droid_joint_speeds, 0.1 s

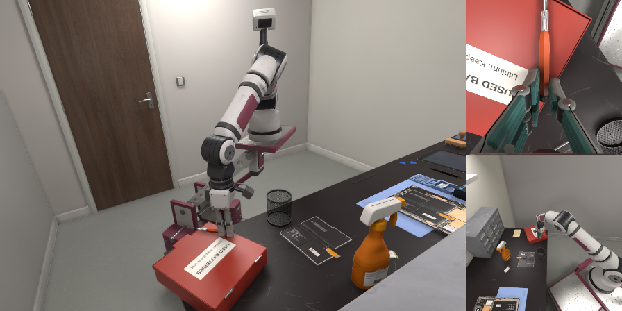R joints 61 60 -30 75 33 53 66, 339 -622 930, 0 0 -100, -27 96 0, 11. Torso joints 494. Camera 681 -1132 1413, -47 80 -38, 88 48 -8

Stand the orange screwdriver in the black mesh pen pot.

[0.00, 0.00, 0.00, 0.00, 0.00, 0.00, 0.00, 1.00, 0.000]
